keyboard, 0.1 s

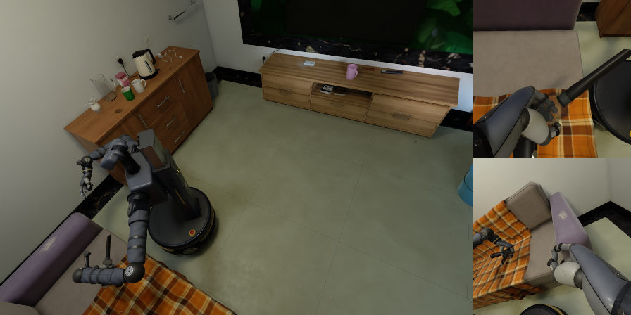R -1183 1256 847, 68 45 -58, -72 22 -66, 0, tips 32 78 95, 28 110 121, 5 40 64, -10 37 59, -22 37 55. L -954 1396 383, 59 75 30, 81 -57 -16, 14, tips 14 -28 122, 21 -62 124, 4 -53 125, -12 -59 122, -28 -72 109. Base. Camera 1961, -11 77 63, 99 15 0

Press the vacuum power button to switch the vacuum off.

R> d9 r5 s17 e3 l3 L> a13 r12 w13 k1 q3 j1 x14
